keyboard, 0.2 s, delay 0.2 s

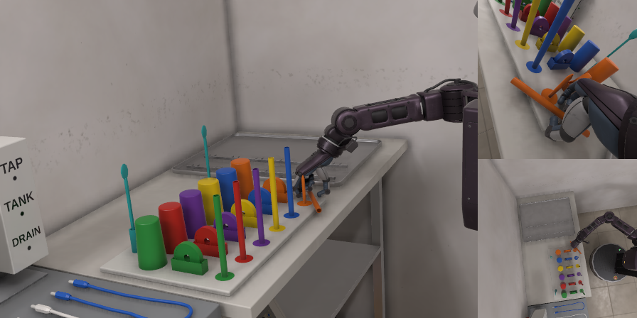R 126 541 1406, 0 99 -10, -100 0 -7, 14, tips 14 21 90, 14 59 91, 5 36 63, -8 34 55, -18 32 50. Base. Camera 555, -3 29 96, 100 9 0

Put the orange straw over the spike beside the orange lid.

> f1 thumb 0 -1 0
